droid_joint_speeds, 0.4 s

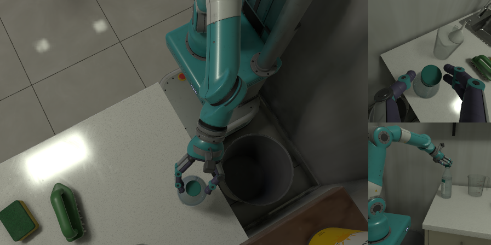R joints -60 7 95 -33 33 99, 354 413 239, 56 55 -62, 79 -59 18, 45, tips 0 -30 122, 10 29 123, -10 29 123. Torso joints 512. Camera 398 442 955, -13 -22 -97, -87 49 0

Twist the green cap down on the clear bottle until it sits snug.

[0.55, 0.07, -0.09, 2.34, 0.35, -3.20, 0.58, 0.000, 0.000, 0.000, 0.000, 0.000, 0.000, 0.000, 0.000, 0.000, 0.000]
